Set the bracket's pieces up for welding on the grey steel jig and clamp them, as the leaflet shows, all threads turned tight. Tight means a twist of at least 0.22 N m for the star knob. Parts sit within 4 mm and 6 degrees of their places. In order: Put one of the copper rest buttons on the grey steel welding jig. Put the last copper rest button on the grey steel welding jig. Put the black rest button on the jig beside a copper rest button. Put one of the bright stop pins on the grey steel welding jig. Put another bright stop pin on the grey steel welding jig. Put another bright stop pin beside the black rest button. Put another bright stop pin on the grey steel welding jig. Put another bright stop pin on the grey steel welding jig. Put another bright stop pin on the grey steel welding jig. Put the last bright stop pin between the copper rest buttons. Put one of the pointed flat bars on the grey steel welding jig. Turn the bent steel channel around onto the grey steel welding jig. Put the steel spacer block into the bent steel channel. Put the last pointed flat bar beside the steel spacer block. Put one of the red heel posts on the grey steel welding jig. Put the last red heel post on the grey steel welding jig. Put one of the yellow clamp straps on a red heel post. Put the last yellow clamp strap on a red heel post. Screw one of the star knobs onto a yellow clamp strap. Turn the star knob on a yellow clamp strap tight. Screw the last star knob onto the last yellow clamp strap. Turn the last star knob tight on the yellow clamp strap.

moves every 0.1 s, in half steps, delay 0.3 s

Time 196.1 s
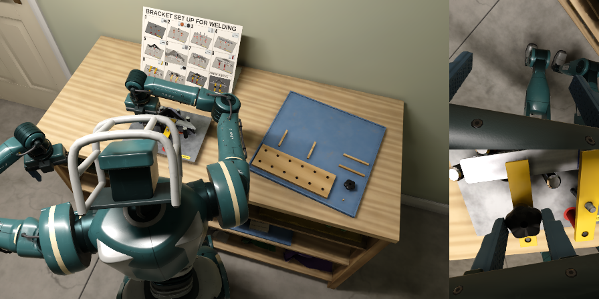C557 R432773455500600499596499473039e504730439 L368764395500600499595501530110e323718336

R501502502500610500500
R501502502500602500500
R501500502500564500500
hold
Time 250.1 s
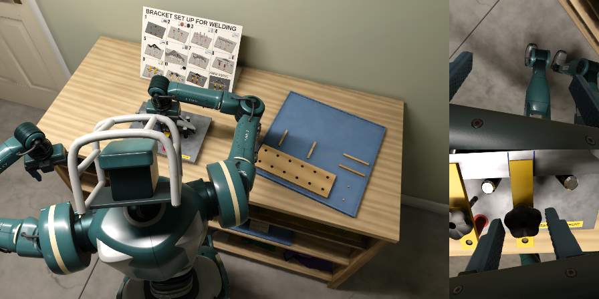C557 R451773450500600499600500501047e524731438 L368764395500600499595501530110e323718336

R500500500500392500500
R500500500500394500500
R500500500500394500500
R500500500500394500500
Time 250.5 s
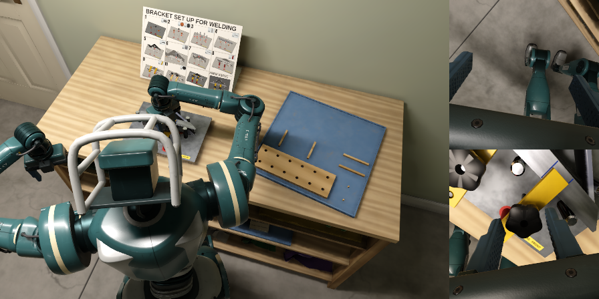C557 R451773450501600499568500573047e524730438 L368764395500600499595501530110e323718336

R500500500500394500500
R500500500500394500500
R500500500500394500500
R500500500500394500500
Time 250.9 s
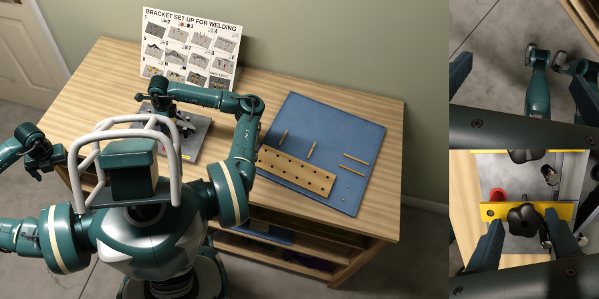C557 R451773450501600500495500600047e524730438 L368764395500600499595501530110e323718336

R500500500500394500500
R500500500500394500500
R500500500500392500500
R500500500499394498500
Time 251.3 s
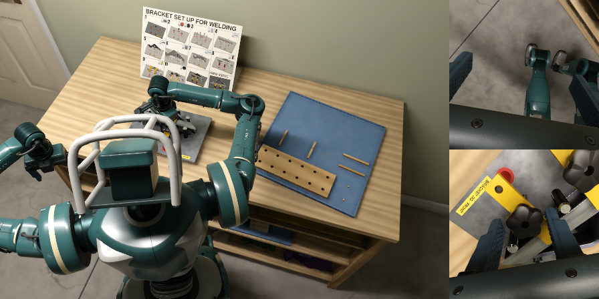C557 R451773450501600500424500565047e524729438 L368764395500600499595501530110e323718336

R500500500499394498500
R500500500500394500500
R501500502500394500500
R500500500500394500500
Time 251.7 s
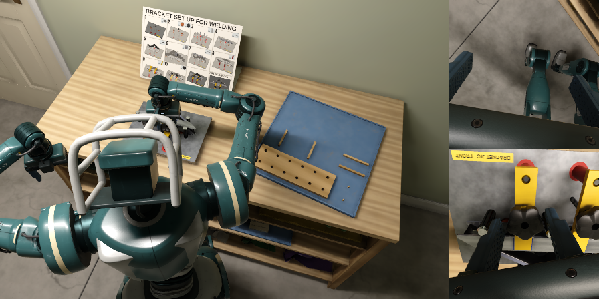C557 R451773450500600500400501491047e524729438 L368764395500600499595501530110e323718336

R500500500500418500500
R500500500500460500500
hold
hold
